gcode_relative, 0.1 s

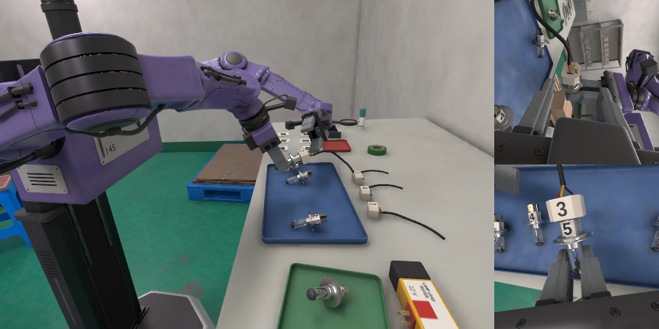R 499 72 110, 39 23 -89, 34 -93 -9, 15. L 569 169 141, -14 -98 -11, -35 -6 93, 52. Camera 571 -573 382, -22 90 -38, 97 21 -7

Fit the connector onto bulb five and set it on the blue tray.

T1 G91 G1 X1.7 Y-5.3 Z-2.0 A-2.4 B0.5 C3.1 S0.2
